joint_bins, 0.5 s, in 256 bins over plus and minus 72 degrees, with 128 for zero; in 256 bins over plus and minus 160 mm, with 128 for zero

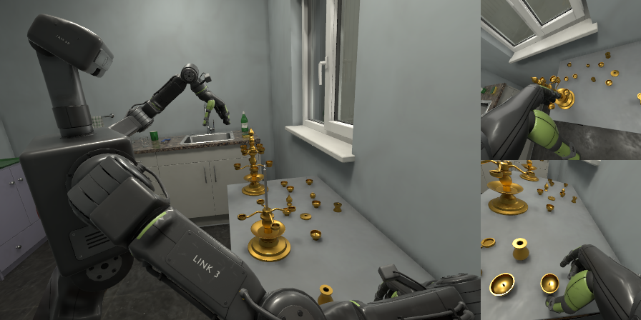R joints 33 50 -12 48 89 -83 -54, 474 -465 61, -20 30 -93, 84 55 0, 41, tips 16 8 125, 15 85 126, 7 43 74, -10 40 66, -21 39 60. L joints 103 47 -66 90 78 -99 41, 528 254 449, -9 -3 -100, -100 -3 10, 96, tips 15 12 123, 21 -106 124, 4 -106 125, -13 -107 122, -28 -104 102. Torso joints 453. Base. Camera 5 -625 572, 56 78 -28, 80 -60 -8

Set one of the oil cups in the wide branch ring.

128 128 127 128 127 128 128 110 128 128 128 128 128 128 128 128 128 128 128 128 128 128 128 128 128 128 128 128 128 128 255 128 128 128 128 128 128 128 128 128 128 128 128 128 128 128 128 128 128 128
